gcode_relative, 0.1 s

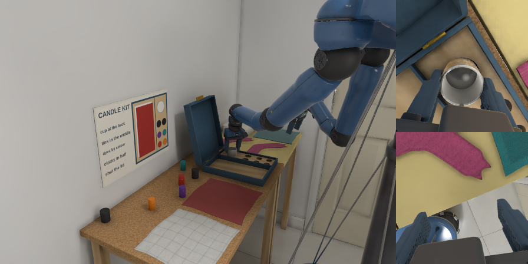R 427 -418 133, 26 0 -97, 0 -100 0, 94. L 619 -105 56, 15 -9 -98, -53 -85 0, 55. Base. Camera -150 1036 626, 63 -71 -33, -75 -66 0

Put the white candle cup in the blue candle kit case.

T2 G91 G1 X0.0 Y0.2 Z-1.4 A0.0 B0.0 C0.0 S45.1
